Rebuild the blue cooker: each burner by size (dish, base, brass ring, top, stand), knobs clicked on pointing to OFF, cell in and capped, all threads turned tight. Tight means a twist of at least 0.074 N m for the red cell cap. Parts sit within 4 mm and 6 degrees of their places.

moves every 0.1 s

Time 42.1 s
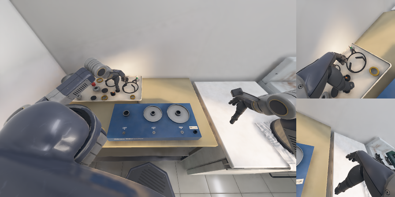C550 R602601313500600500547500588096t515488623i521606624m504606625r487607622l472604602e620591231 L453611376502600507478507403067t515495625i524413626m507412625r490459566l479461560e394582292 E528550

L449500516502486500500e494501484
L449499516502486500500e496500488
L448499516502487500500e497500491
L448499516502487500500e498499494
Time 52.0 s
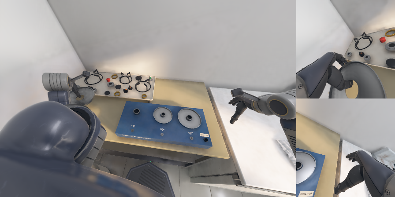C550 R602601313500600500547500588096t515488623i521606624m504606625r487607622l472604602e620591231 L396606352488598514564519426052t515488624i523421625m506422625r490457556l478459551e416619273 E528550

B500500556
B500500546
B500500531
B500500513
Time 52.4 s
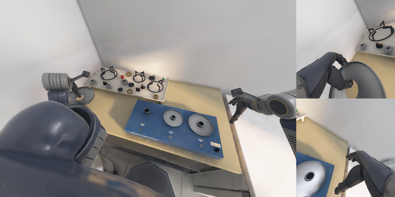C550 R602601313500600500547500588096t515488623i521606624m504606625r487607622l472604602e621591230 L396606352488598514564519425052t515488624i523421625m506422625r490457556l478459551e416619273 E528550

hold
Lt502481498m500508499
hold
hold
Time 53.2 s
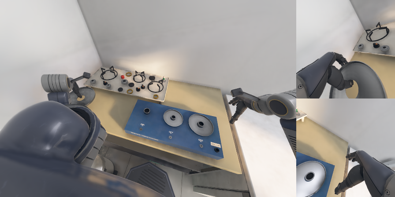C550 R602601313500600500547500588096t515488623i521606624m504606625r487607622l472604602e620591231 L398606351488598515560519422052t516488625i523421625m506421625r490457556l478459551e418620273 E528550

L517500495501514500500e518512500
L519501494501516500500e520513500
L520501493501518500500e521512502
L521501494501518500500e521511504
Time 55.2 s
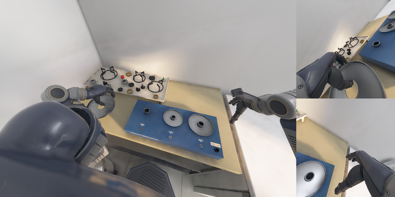C550 R602601313500600500547500588096t515488623i521606624m504606625r487607622l472604602e620591231 L445612341519596520434528430052t515488624i523421625m506421625r490457556l478459551e439631276 E528550

L520501495500518499500e493498500
L520501495500518499500e495498503
L521502495500519499500e496499505
L521502495500519499500
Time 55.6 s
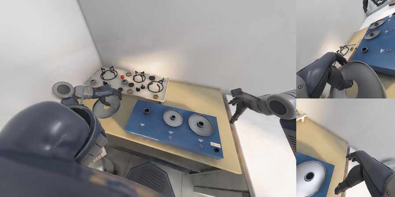C550 R602601313500600500547500588096t515488623i521606624m504606625r487607622l472604602e620591231 L455613339526596514418530451052t515488624i523421625m506421625r490457556l478459551e437630277 E528550

L520501495501518499500
L520501495501518499500
L521501494500518499500e489495504
L521501495500518499500e483493502
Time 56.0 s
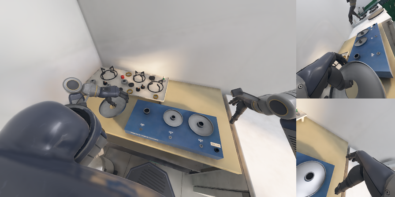C550 R602601313500600500547500588096t515488623i521606624m504606625r487607622l472604602e620591231 L463614337530595508409531473052t515488624i523421625m506421626r490457556l478459551e435629279 E528550

L520501495500518499500e484493505
L520501495500518499500e485492508
L521501495500518499500e482489509
L521501495500519499500e480487510
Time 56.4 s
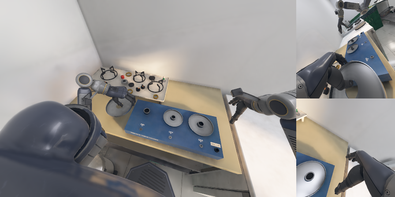C550 R602601313500600500547500588096t515488623i521606624m504606625r487607622l472604602e620591231 L474615334533594498406533503052t515488624i523421625m506421626r490457556l478459551e428625282 E528550

L521501495500519499500e479485513
L521501495500518499500e479483516
L521502495500518498500e481481519
L521502495500518498500e483479522
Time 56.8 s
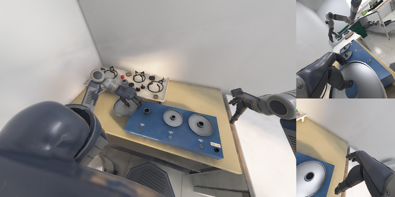C550 R602601313500600500547500588096t515488623i521606624m504606625r487607622l472604602e620591231 L483616332534593488411536529052t515488624i523421625m506421626r490457556l478459551e419617288 E528550

L521501496500518499500e486476526
L521501496500518499500e493477529
L521501495500518499500e503484530
L522502495500518499500e512490530
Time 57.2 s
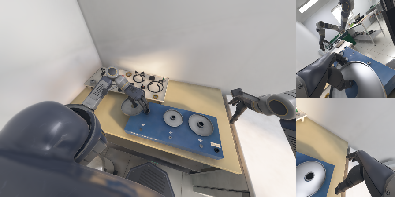C550 R602601313500600500547500588096t515488623i521606624m504606625r487607622l472604602e620591230 L491617331531593480422537550052t515488624i523421625m506421626r490457556l478459551e416609300 E528550

L522502495500518499500e516490530
L521503495500518499500e514486530
L520504495500517500500e513483529
L518505496500514500500e515486525
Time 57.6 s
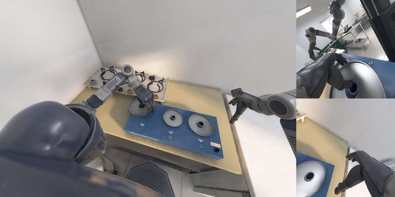C550 R602601313500600500547500588096t515488623i521606624m504606625r487607622l472604602e620591230 L501619328525592471439538569052t515488624i523421625m506421626r490457556l478459551e422603313 E528550

L514506497500511500500
L508507497500508500500
L504507498501504500500
L501504498
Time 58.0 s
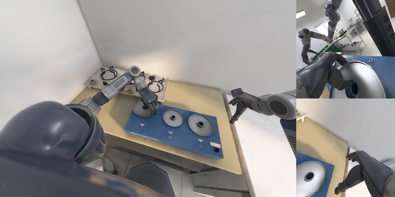C550 R602601313500600500547500588096t515488623i521606624m504606625r487607622l472604602e620591230 L505622328522592468448539576052t515488624i523421625m506421626r490457556l478459551e427601318 E528550

hold
L500499499
hold
hold
hold
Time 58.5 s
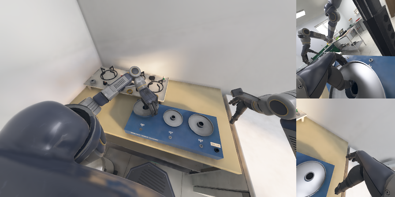C550 R602601313500600500547500588096t515488623i521606624m504606625r487607622l472604602e620591230 L505623327522592468448539576052t515488624i523421625m506421626r490457556l478459551e427602318 E528550

L498502499501500499500
L497506499501500498500m500509498
L498509499501500498500
L499510499501500498500
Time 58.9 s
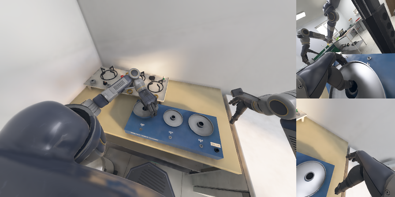C550 R602601313500600500547500588096t515488623i521606624m504606625r487607622l472604602e620591230 L505626328524592469449539576052t515488624i523421625m506421625r490457556l478459551e427604316 E528550

L499507499
L499505499t500486499i500506500m500507499
L500502499t500495500i500502500m500502500
L500499499t500501500i500499500m500499500
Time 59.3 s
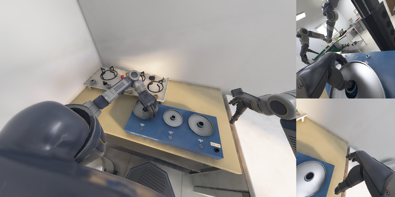C550 R602601313500600500547500588096t515488623i521606624m504606625r487607622l472604602e620591230 L505628328525592469449540576053t515489624i524421625m506421626r490457556l478459551e427605315 E528550

Lt500502500i500498500m500498500
L499498499t500503500i500497500m500497500
L499497500t500504500i500496500m500496500
L499496500i500496500m500495500r500502504l500500503
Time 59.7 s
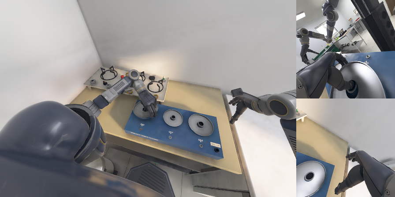C550 R602601313500600500547500588096t515488623i521606624m504606625r487607622l472604602e620591230 L504628328525592469449539577061t515493624i524417625m506417626r490457556l478459551e427605315 E528550

L499494500t500501500i500497500r500501504l500501503
L499493500t500499500r500502507l501502506
L499492500l500501504
L499492500t500496500i500504500m500505500r500501506l501501505e499493505
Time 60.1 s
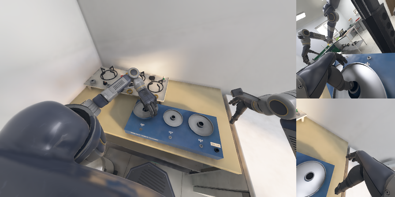C550 R602601313500600500547500588096t515488623i521606624m504606625r487607622l472604602e620591230 L504625328525592469449539577063t515493624i524415625m506414626r490459563l479460556e427604316 E528550

L500494499t500488500i500512500m500512500
L501497497501500501500t500488500i500512500m500512499
L502499496503500503500t500489500i500512500m500513499l500500501
L502499495504500504500t500490500i500512500m500513500
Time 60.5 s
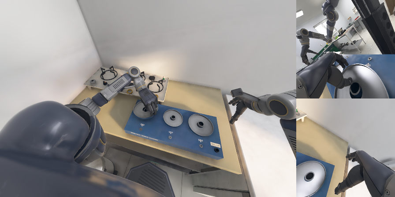C550 R602601313500600500547500588096t515488623i521606624m504606625r487607622l472604602e620591230 L505624328523593471448537577039t515481625i524427625m506427625r490460566l479461559e426602317 E528550

L503498493505500504500t500490500i500512500m500512500
L504498492506500505500t500490500i500506500m500505500
L505498492506500505500t500496500
L505498492506500505500t500496499i500504499m500504499r500500499l500500499
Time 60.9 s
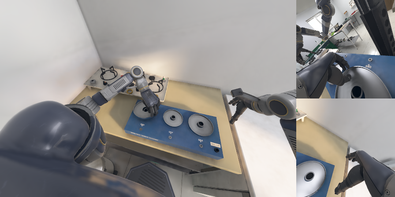C550 R602601313500600500547500588096t515488623i521606624m504606625r487607622l472604602e620591230 L506623325515597480446525580019t515471625i524437626m506437625r490460566l479461560e426600318 E528550

L504498493505500504500t500498500i500503500m500503500r500500499l501500500
L503499494504500504500t500496499i500502499m500502499
L502501495503500503500t501490498i499504499m500503499r500500498l500500498
L502503496502500502500t500498500i500501500m500501500r500500501l499500500
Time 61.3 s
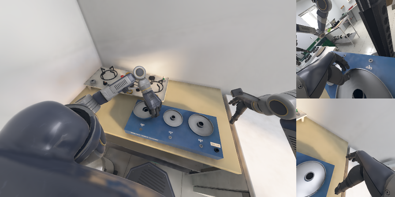C550 R602601313500600500547500588096t515488623i521606624m504606625r487607622l472604602e620591230 L508624323510599486445517582008t516464623i523442624m506441624r490460565l479461558e427599320 E528550

L501503498t500494498i499503499m500503499r500500499l500500499
L500502499t499504501i500498501m500498501r500500501l500500501
L500501499
Lr500500501
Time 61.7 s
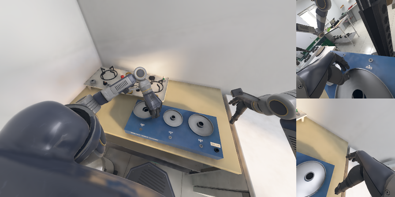C550 R602601313500600500547500588096t515488623i521606624m504606625r487607622l472604602e620591230 L508624323509599486445517582010t515465624i523441625m506440625r490460565l478461559e427599320 E528550

hold
hold
L500501499t500495500i500505500m500505500
L500502498501501501500
Li500506500m500505500
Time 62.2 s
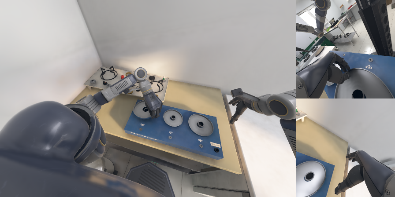C550 R602601313500600500547500588096t515488623i521606624m504606625r487607622l472604602e620591230 L508625323508599487445516582004t515463624i523444626m506444625r490460566l478461559e428599320 E528550

L500500499500500500500t500496500i500506500m500505500
L501499497499499499500t500496500i500503500m500505500
L501498495499500498500t500498500i500500499
L501498496t501495498i500503498m500501498
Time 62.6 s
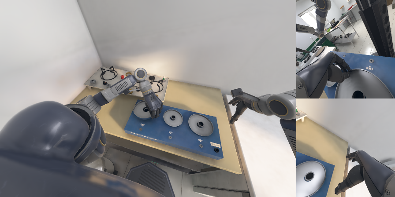C550 R602601313500600500547500588096t515488623i521606624m504606625r487607622l472604602e620591230 L509625322510598486445518582000t515462625i524447626m507448626r490460566l478461559e428600319 E528550

L501499497t501490496i499506498m499502498r500500497l501500498
Lt502487495i498508498m499504497
L500499498i498507498r500500497l501499497
Lt501488496m500505498r500500497
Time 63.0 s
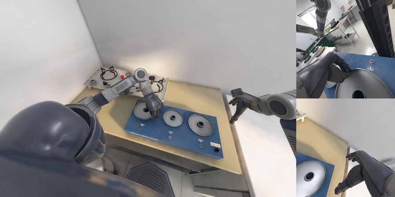C550 R602601313500600500547500588096t515488623i521606624m504606625r487607622l472604602e620591230 L509625321510598485445518582000t515461624i524448626m506447625r490460563l479460557e428600319 E528550

Li499507497r500500497l501500498
Lr500500497l500500498
L501499498r500500497l500500498
L502500497
L502503496502500502500r500499497l500499498e500496503
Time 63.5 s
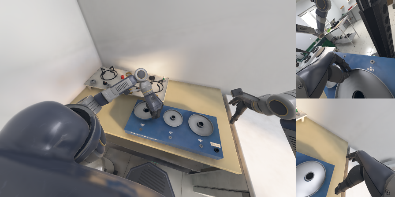C550 R602601313500600500547500588096t515488623i521606624m504606625r487607622l472604602e620591230 L510625321510598485445518582000t515461624i525448625m506448625r490460559l479460554e428600319 E528550

L502506495505500503500
L502508496507500504500
L501510497507500504500r499499499l500499498
L501511498507500504500
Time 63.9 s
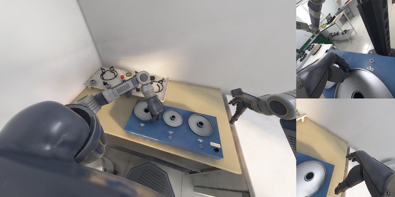C550 R602601313500600500547500588096t515488623i521606624m504606625r487607622l472604602e620591231 L510628320504600494445507583000t515460624i525448626m507447625r490459557l478459552e428599321 E528550

L500510498506500504500
L500509498505500504500i497508497m499506496r500498499
L500507498504500503500
L500505498503500502500
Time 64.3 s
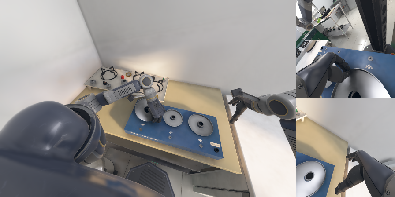C550 R602601313500600500547500588096t515488623i521606624m504606625r487607622l472604602e620591230 L511632320498600502444497583000t514459623i524447626m506446626r490457556l478458551e429598322 E528550

L499504499502500501500
Lt503491497m499508496
hold
hold
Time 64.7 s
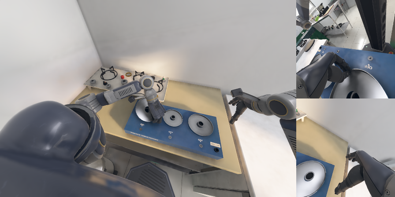C550 R602601313500600500547500588096t515488623i521606624m504606625r487607622l472604602e620591231 L511633320497600505445495583000t514458623i524447626m506445626r490457556l478458551e429598322 E528550

L498499501498500499500
L498496501497500498500
L497493502495499496500
L496490503493499495500
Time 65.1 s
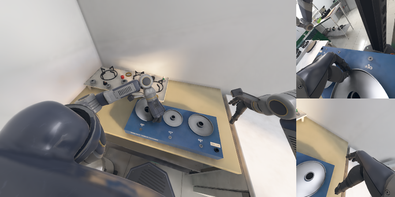C550 R602601313500600500547500588096t515488623i521606624m504606625r487607622l472604602e620591231 L510631320500600500444500583000t514458623i524447626m506445626r490457556l478458551e428599321 E528550

L496487504492500494500
L496487504492500495500
L497489503493500495500e498499500
L497491502494500496500
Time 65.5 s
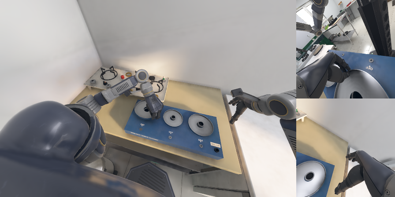C550 R602601313500600500547500588096t515488623i521606624m504606625r487607622l472604602e620591230 L509626321508599488445514582000t514460624i524448625m505447625r490457556l478458551e427599320 E528550

L498493501496500497500
hold
L500498499t503488495m500505497
hold
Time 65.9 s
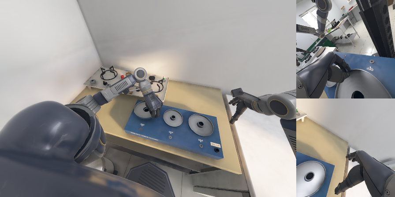C550 R602601313500600500547500588096t515488623i521606624m504606625r487607622l472604602e620591230 L509624322510598485445518581000t515461624i524448625m505447625r490457556l478458551e427599320 E528550

L500499499500500500500
hold
hold
L500500497
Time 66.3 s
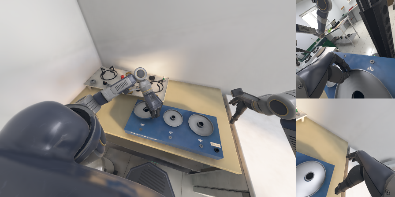C550 R602601313500600500547500588096t515488623i521606624m504606625r487607622l472604602e620591230 L509624322510598485445519581000t515461624i524448625m506448624r490457556l478458551e427599320 E528550

L500501495501500500500
L501503494503500502500
L502505494504500503500
L502508495506500504500
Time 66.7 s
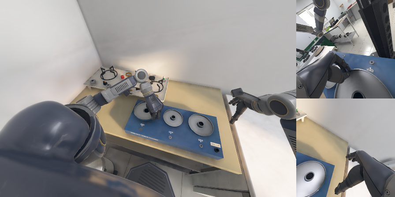C550 R602601313500600500547500588096t515488623i521606624m504606625r487607622l472604602e620591230 L509626320508599488445514582000t515461624i524448625m506448624r490457556l478458551e427599320 E528550

L501510496507500505500
L501511497507500505500t502488496m500504499
L500511498507500504500
L500509498506500503500
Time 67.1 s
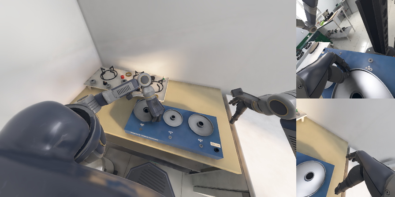C550 R602601313500600500547500588096t515488623i521606624m504606625r487607622l472604602e620591231 L510630319501600499444502583000t515460623i524447626m506447625r490457556l478458551e428599321 E528550

L500507499505500503500
L500505499503500502500
L499504499502500501500t501490497i498510497m500506497
L499502499
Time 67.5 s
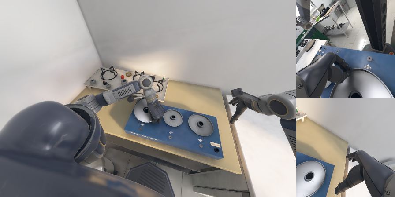C550 R602601313500600500547500588096t515488623i521606624m504606625r487607622l472604602e620591231 L510633319498600504444496583000t515459623i524447626m506447626r490457556l478458551e428599321 E528550

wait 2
Lt501491497i498506498m500503499
L499499500t500497499i499502499m500501499
Lt500501500i500499500m500499500
L500499499t500502500i500498500m500498500
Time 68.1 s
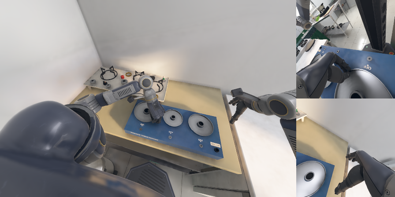C550 R602601313500600500547500588096t515488623i521606624m504606625r487607622l472604602e620591231 L510633319498600504444495583000t515462624i525447626m507446625r490457556l478458551e428599321 E528550

L500498499t500503500i500497500m500497500
L499496499t500504500i500496500m500496500
L499491499t500506500i500491500m500493500r500502504l500501504e500492505
L498485501t500502500i499495499m500496500r500501503l500501503
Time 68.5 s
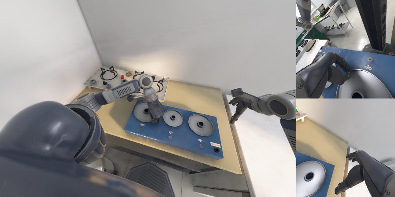C550 R602601313500600500547500588096t515488623i521606624m504606625r487607622l472604602e620591230 L510630319498600504444495583011t515467624i524441626m507441625r490458558l478459552e428597322 E528550

L493479509500495500500t500509500i499489499m500490500r500502507l501502506
L486477520499490500500t500516500i500484499m500483500r500501504l500500503
L479483530499486500500t500524500i500477500m500477500r500500504l500500503
L476491535499484500500i500482500m499481500r500500502l500500502
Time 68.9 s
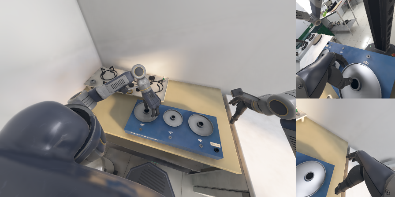C550 R602601313500600500547500588096t515488623i521606624m504606625r487607622l472604602e620591230 L504622328497600503434496575041t515481624i524425625m507425625r490459563l478460556e424594321 E528550

L475496537500483499500i500489500r500500502e482496490
L474498537500482499500r500500502e483495490
L474499537500482500500m500499500r500500502l501500501
L475499537500483500500r500501501
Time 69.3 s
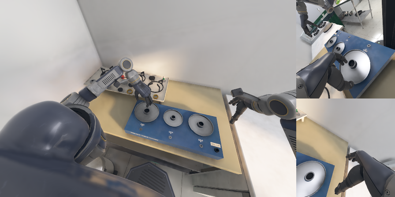C550 R602601313500600500547500588096t515488623i521606624m504606625r487607622l472604602e620591230 L492621346498600501414497551063t515492624i524414625m506414625r490459565l479460558e417592317 E528550

L475499537500483499500r500501501
L475499537500482499500l500501501e492495496
L475499536500482499500e493493498
L475499536500483500500
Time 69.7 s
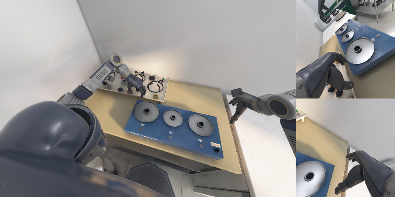C550 R602601313500600500547500588096t515488623i521606624m504606625r487607622l472604602e620591230 L481621363499600500404500527063t515492624i524414625m506414625r490460566l479461559e413590315 E528550

L475499536501483500500
L476498537501482499500
L476498537501482499500
L475499536501483499500e500490506
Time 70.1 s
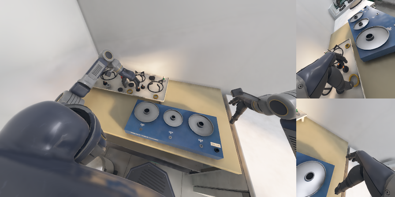C550 R602601313500600500547500588096t515488623i521606624m504606625r487607622l472604602e620591230 L470621380501600500400501500063t515492624i524414625m506414625r490460566l479461560e413588316 E528550

L475499536500483499500
L475499536500483500500
L477499535501483500500
L478499533502484500500
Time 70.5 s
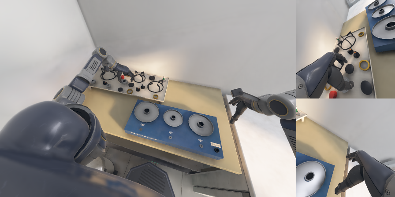C550 R602601313500600500547500588096t515488623i521606624m504606625r487607622l472604602e620591230 L459621396502600500404502474063t515492624i524414625m506414625r490460566l479461560e415584319 E528550

L481501528501486500500
L485502522501489499500
L490503514501493500500
L495504507501496500500
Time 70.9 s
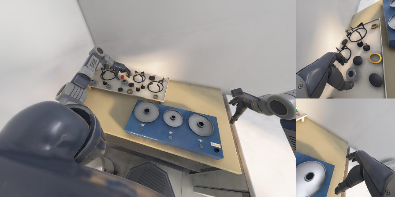C550 R602601313500600500547500588096t515488623i521606624m504606625r487607622l472604602e620591230 L454622405503600501408503460063t515492624i524414625m506414625r490460566l479461560e417582322 E528550

L498502502
Le499496501
hold
L500499498
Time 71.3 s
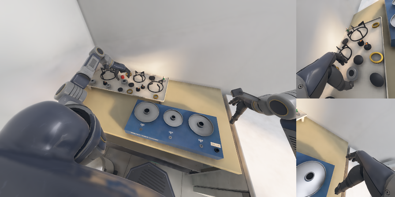C550 R602601313500600500547500588096t515488623i521606624m504606625r487607622l472604602e620591230 L453623406503600501409503460063t515492624i524414625m506414625r490460566l479461560e417581322 E528550

hold
hold
L500504498
L500510497
L500515497
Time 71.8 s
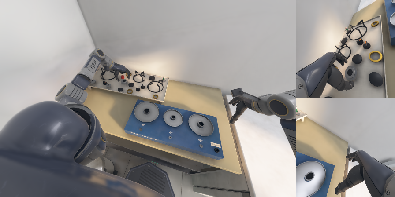C550 R602601313500600500547500588096t515488623i521606624m504606625r487607622l472604602e620591230 L453626406503600501409503460063t515492624i524414625m506414625r490460566l479461560e417583322 E528550

L501517498t500495500i500505500m500504500
L501513499t500494500m500505500
L500508499i500505500m500505500
L500503498t500495500i500505500m500505500
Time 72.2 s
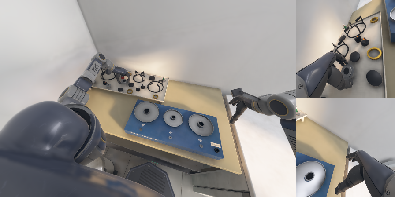C550 R602601313500600500547500588096t515488623i521606624m504606625r487607622l472604602e620591230 L453632406503600501409503460053t515487624i524419625m506419625r490460566l479461560e418585321 E528550

L501501498t500496500i500505500m500505500
Lt500496500i500505500m500505500
Lt500497500i500501500m500501500
Lt501490499i499504500m500503499r500500498l500500498
Lt501482497i499507499m500506498r500500497l501500497
L500498499t501481497i499509499m500508498
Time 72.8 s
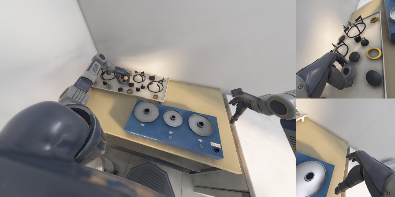C550 R602601313500600500547500588096t515488623i521606624m504606625r487607622l472604602e620591230 L453632406503600501409503460048t515485624i524422626m506422625r490460565l479461558e418586321 E528550

L500492499t501480497i499511499m500510498r500500497l501499497
L502484496r500500497
L508477486500499500500l501499498
L515475475500498500500i499510498r500500497l500500498
